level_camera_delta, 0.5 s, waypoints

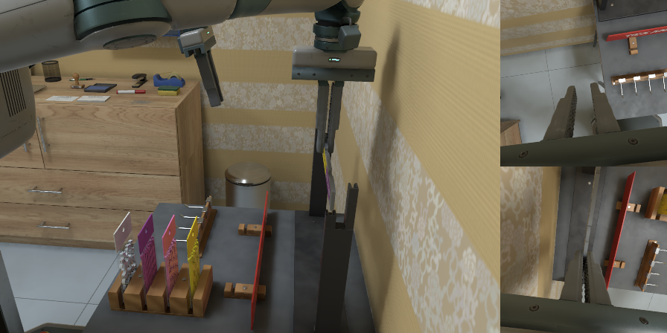R 134 277 682, 0 100 0, -99 0 10, 5. L -79 281 978, 25 97 -3, -11 0 -99, 24. Base. Camera 540, 0 42 91, 100 -1 0

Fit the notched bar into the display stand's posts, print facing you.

R500508501500500500496 L500500500 B500500500
